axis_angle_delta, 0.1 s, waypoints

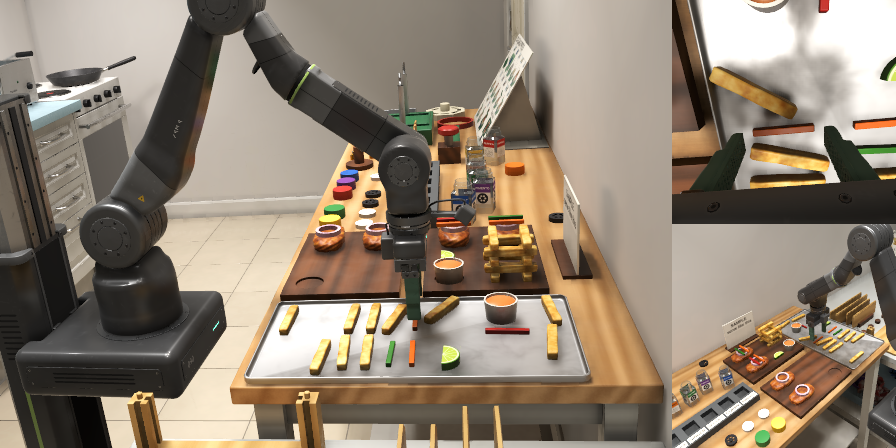R 562 -50 42, 0 0 -100, 6 -100 0, 74. Base. Camera 698 -1141 580, -21 92 -34, 98 19 -9

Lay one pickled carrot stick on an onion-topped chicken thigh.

position: -0.1 0.0 -2.0; rotation: 0.00 0.04 1.00 1.8
base: 0.0 0.0 0.0
